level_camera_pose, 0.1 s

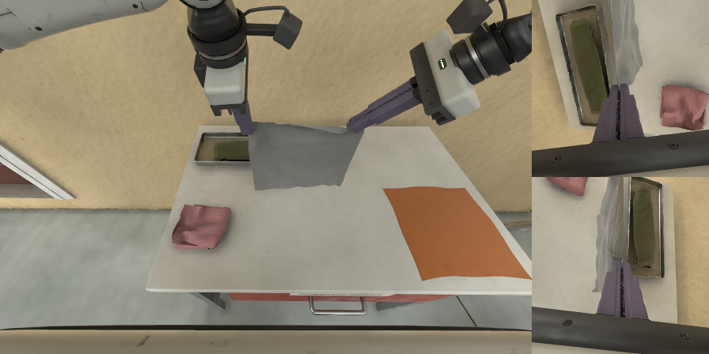R 189 262 345, -52 80 28, 9 -27 96, 2. L -40 268 342, 9 96 28, 1 28 -96, 2. Base. Head 0 52. Camera 1328, 0 79 62, 100 0 0
R547565336448580528509473596002 L490567335509596528501528404002 B500500500 E500500

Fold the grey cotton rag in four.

R547571332447582524508477597000 L490572332509597524501524403001 E500501
